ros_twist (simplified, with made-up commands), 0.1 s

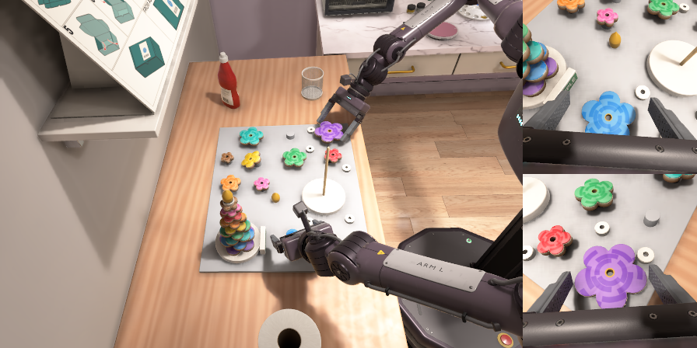R 491 -302 40, 57 42 -71, 60 -80 0, 100. L 617 89 65, 27 -65 -71, -92 -38 0, 103. Camera 626 551 856, 8 -63 -77, -100 -4 -7

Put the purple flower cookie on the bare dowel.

right_twist: {linear: {x: 0.000, y: 0.000, z: 0.000}, angular: {x: 0.00, y: 0.00, z: 0.00}}
right_gripper: {position: 0.087}
left_twist: {linear: {x: 0.000, y: 0.000, z: 0.000}, angular: {x: 0.00, y: 0.00, z: 0.00}}
left_gripper: {position: 0.103}
